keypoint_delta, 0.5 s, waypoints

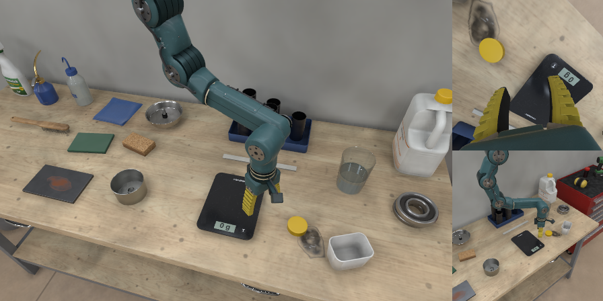R 62 739 506, 1 100 0, -83 0 -56, 70. Base. Camera 824, -4 72 70, 100 5 0

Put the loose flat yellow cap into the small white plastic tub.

R500500501495500497503500502 B596499501
